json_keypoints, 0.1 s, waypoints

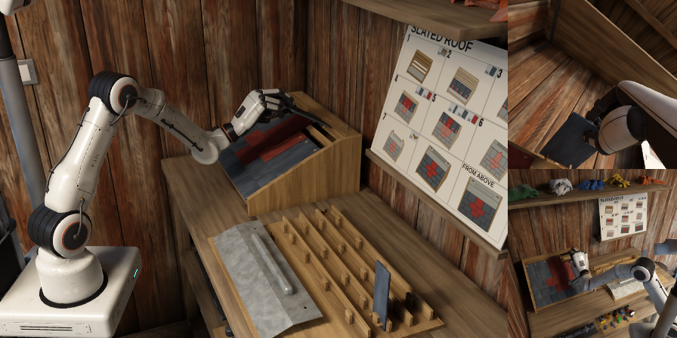R 599 576 294, 90 39 -19, 18 6 98, 1, tips 21 55 176, 34 76 178, 9 77 178, -14 61 80, -31 59 72. Base. Camera 647 -1070 928, -9 88 -46, 100 8 -4
{"arm": {"points": [491.3, 528.6, 317.0, 597.3, 575.0, 283.8, 601.1, 576.3, 304.1], "thumb": [21.0, 54.8, 176.3], "index": [33.8, 76.1, 177.9], "middle": [8.6, 77.5, 177.9], "ring": [-14.0, 60.9, 79.6], "little": [-31.3, 59.4, 72.5]}, "base": [0.0, 0.0, 0.000]}

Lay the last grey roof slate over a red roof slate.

{"arm": {"points": [498.4, 532.5, 298.5, 604.0, 579.9, 265.4, 607.7, 581.4, 285.5], "thumb": [24.5, 81.7, 165.7], "index": [30.6, 62.8, 172.3], "middle": [7.6, 64.5, 170.9], "ring": [-14.3, 60.6, 79.0], "little": [-30.7, 59.3, 72.5]}, "base": [-0.5, -0.2, 0.000]}
